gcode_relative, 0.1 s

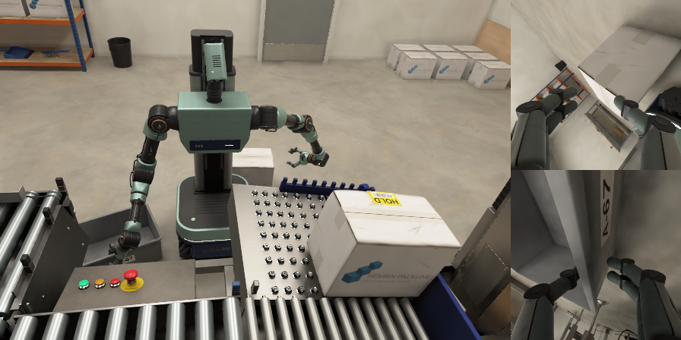R 290 -517 157, -22 -53 -82, 84 33 -43, 32, tips 0 -25 145, 12 24 147, -12 24 147. L -294 495 309, -67 -62 -41, 69 -32 -64, 53, tips 0 35 146, 12 -35 146, -12 -35 147. Camera 1452 -63 1613, -77 15 -62, 14 99 7

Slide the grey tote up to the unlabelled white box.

T1 G91 G1 X0.0 Y0.0 Z0.0 A0.0 B0.0 C0.0 S22.2
T2 G91 G1 X0.0 Y0.0 Z0.0 A0.0 B0.0 C0.0 S52.7
